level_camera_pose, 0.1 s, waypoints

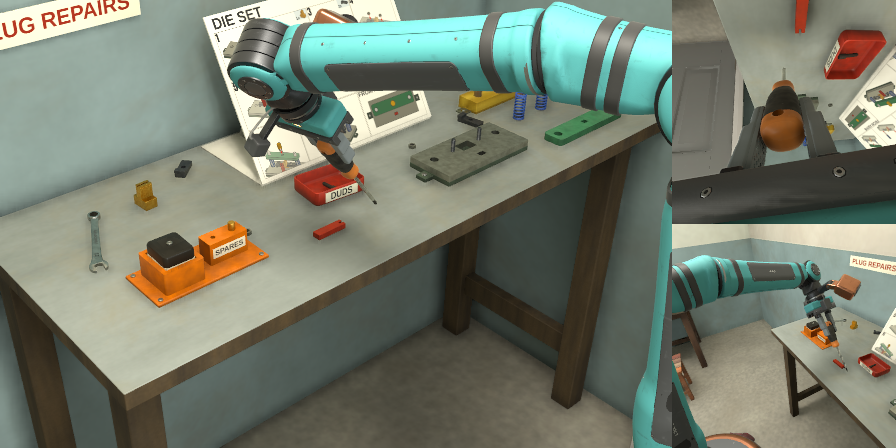R 3 629 1186, 40 81 43, -78 5 63, 31. Base. Camera 801, 0 54 84, 100 0 0
R501657546540581543422505563031 B500500500

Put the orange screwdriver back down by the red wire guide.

R507668548542579545425503566028
